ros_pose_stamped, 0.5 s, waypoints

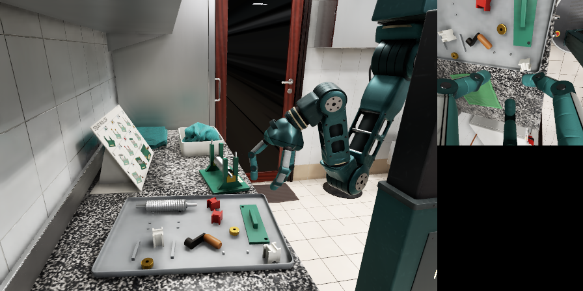R -4 374 1047, -14 29 -95, -59 -79 -16, 51, tips 0 -43 152, 25 15 153, -26 15 152. Base. Camera -584 617 1358, 93 -17 -33, -18 -98 1
pose: {position: {x: -0.0038, y: 0.3738, z: 1.0465}, orientation: {x: -0.939, y: 0.301, z: 0.114, w: 0.120}}
gripper: {position: 0.0512}
thumb: {thumb_x: 0.0000, thumb_y: -0.0426, thumb_z: 0.1524}
index: {index_x: 0.0254, index_y: 0.0147, index_z: 0.1527}
middle: {middle_x: -0.0258, middle_y: 0.0149, middle_z: 0.1521}
base: {forward: 0.0000, left: 0.0000, turn_left: 0.000}

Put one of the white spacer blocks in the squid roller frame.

pose: {position: {x: -0.0021, y: 0.3735, z: 1.0466}, orientation: {x: -0.940, y: 0.300, z: 0.113, w: 0.120}}
gripper: {position: 0.0515}
index: {index_x: 0.0257, index_y: 0.0153, index_z: 0.1529}
middle: {middle_x: -0.0262, middle_y: 0.0146, middle_z: 0.1522}
base: {forward: -0.0897, left: 0.0000, turn_left: 0.000}
